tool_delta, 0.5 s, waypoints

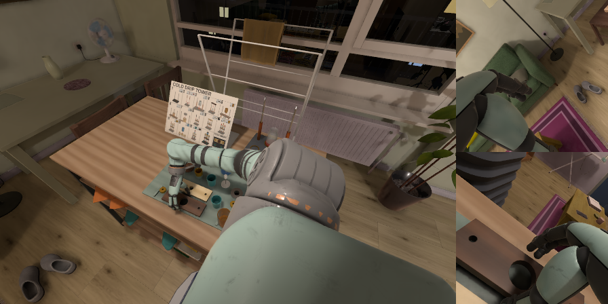R -174 663 375, 22 97 -10, -42 0 -91, 62, tips 13 2 104, 20 76 105, 6 77 106. L -561 172 -152, 0 100 0, 89 0 -45, 81, tips 13 10 103, 18 -89 104, 3 -90 105. Base. Head -63 46. Camera 699, 0 72 70, 100 -1 0

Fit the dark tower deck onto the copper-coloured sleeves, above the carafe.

R498500506500500500490t500506500i500495500m500495500 L500500500500500500500 B500500500 E500500
